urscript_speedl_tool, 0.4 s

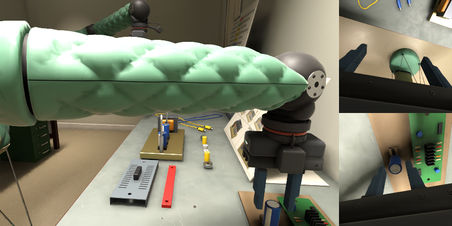R 184 242 343, 0 100 0, 100 0 -9, 40. L -128 16 1026, 0 100 1, -4 1 -100, 110. Camera 1107, 0 24 97, 100 -1 0

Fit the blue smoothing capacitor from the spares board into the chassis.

speedl(in_tool([0.000, 0.001, 0.017, 0.00, 0.00, 0.00]), a=5) # right
rq_move(161) # right
speedl(in_tool([0.000, 0.001, 0.000, 0.00, 0.00, 0.00]), a=5) # left
rq_move(1) # left
